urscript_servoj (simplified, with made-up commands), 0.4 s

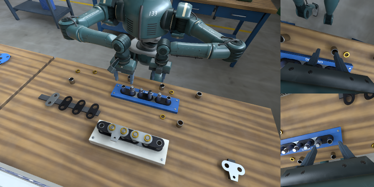R joints 93 15 -85 95 -88 95 80, 428 5 123, 2 1 -100, 1 -100 -1, 70. L joints 93 51 -95 135 -91 87 -96, 313 165 72, 0 0 -100, -1 100 0, 46. Torso joints 374. Base. Camera 908 215 673, -60 -15 -78, -29 96 4
right: servoj([1.6154, 0.2536, -1.4906, 1.6528, -1.5354, 1.6500, 1.3894])
right: rq_move(92)
left: servoj([1.6172, 0.8983, -1.6546, 2.3523, -1.5802, 1.5215, -1.6808])
left: rq_move(149)
set_torso([0.374])
set_base([0.000, 0.000, 0.0000])

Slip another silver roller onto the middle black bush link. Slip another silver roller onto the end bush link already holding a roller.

right: servoj([1.5735, 0.6025, -1.4990, 1.8471, -1.5583, 1.6402, 1.2326])
right: rq_move(113)
left: servoj([1.5968, 0.5534, -1.6360, 2.2270, -1.5813, 1.5156, -1.4611])
set_base([0.000, 0.000, 0.0001])
